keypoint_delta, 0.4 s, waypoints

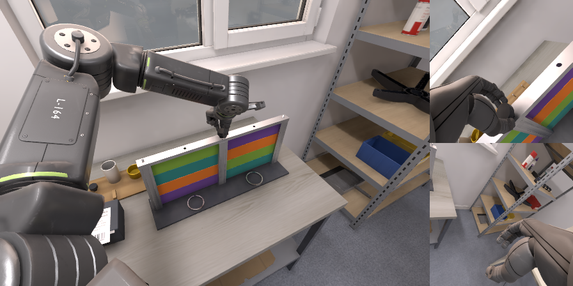R 528 276 98, 0 100 -1, 48 1 88, 40, tips 13 12 105, 20 66 105, 5 65 105, -8 34 55, -18 33 50. L 22 406 517, 0 100 0, 33 0 -94, 25, tips 14 -20 105, 20 -58 105, 5 -58 105, -8 -34 55, -18 -33 49. Base. Head 34 41. Camera 668, 0 66 75, 100 0 0

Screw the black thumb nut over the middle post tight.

R501500500496500496502501504t500500500i500500500m500500500r500500500l500500499 L500500500473500518528499483t500483495i499507498m500509497r500500497l501500498 B500500500 E500500
